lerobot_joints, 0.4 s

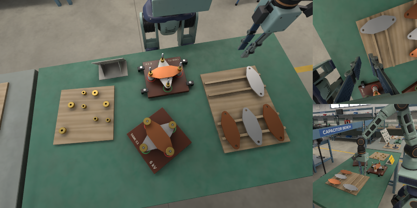R joints -37 18 -4 119 1 43 -57, 374 222 148, 1 -1 -100, 100 -2 1, 27. Torso joints 392. Base. Camera 706 -153 602, -33 2 -94, 13 99 -3
{"j1.pos": -36.7, "j2.pos": 17.9, "j3.pos": -4.1, "j4.pos": 118.9, "j5.pos": 1.1, "j6.pos": 43.1, "j7.pos": -57.1, "grip.pos": 19, "t1.pos": 392.2, "forward.pos": 0.0, "left.pos": 0.0, "turn_left.pos": 0.0}

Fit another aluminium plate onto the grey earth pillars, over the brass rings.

{"j1.pos": -36.1, "j2.pos": 18.0, "j3.pos": -3.9, "j4.pos": 118.7, "j5.pos": 1.8, "j6.pos": 43.3, "j7.pos": -57.9, "grip.pos": 20, "t1.pos": 392.2, "forward.pos": 1.5, "left.pos": 28.4, "turn_left.pos": 2.5}
